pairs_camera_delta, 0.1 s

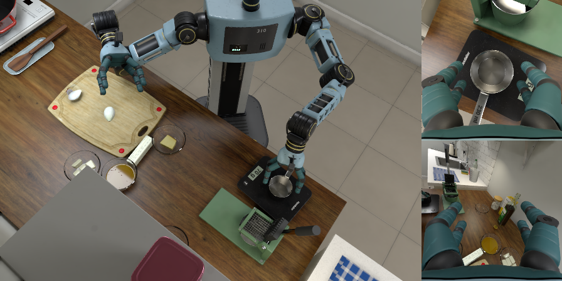R -253 -158 1076, 30 91 -28, -87 14 -48, 95, tips 19 -56 132, 19 55 133, -19 55 133, -19 -55 133. L 238 137 1241, -18 84 52, -96 -27 11, 92, tips 19 55 131, 19 -54 131, -19 -54 131, -19 54 131. Camera 2084, 4 -49 -87

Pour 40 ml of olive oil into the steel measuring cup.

R: position x=+0 y=+62 z=-4 rotation rx=+0.3 ry=+9.1 rz=+8.2 grip=+1 thumb thumb_x=+0 thumb_y=+3 thumb_z=+0 index index_x=+0 index_y=-4 index_z=+0 middle middle_x=+0 middle_y=-4 middle_z=+0 ring ring_x=+0 ring_y=+4 ring_z=+0 | L: position x=+3 y=-19 z=-23 rotation rx=+0.2 ry=+0.0 rz=+0.0 grip=+1 thumb thumb_x=+0 thumb_y=+0 thumb_z=+0 index index_x=+0 index_y=+0 index_z=+0 middle middle_x=+0 middle_y=-1 middle_z=+0 ring ring_x=+0 ring_y=+0 ring_z=+0
